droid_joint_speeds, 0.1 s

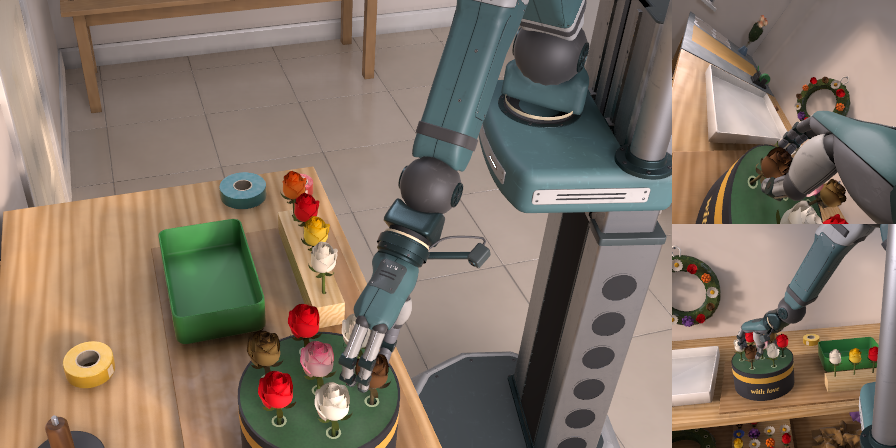R joints -56 32 113 -18 0, 385 517 173, 15 23 -96, 53 80 27, 50, tips 15 14 124, 21 79 125, 4 79 125. Torso joints 720. Camera 475 1216 947, -5 -79 -62, -100 5 1

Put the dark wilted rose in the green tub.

[-0.01, -0.01, 0.01, 0.01, -0.01, 0.55, -0.001, 0.063, 0.000, 0.000, -0.052, 0.000, 0.000, -0.043, 0.000, 0.000]
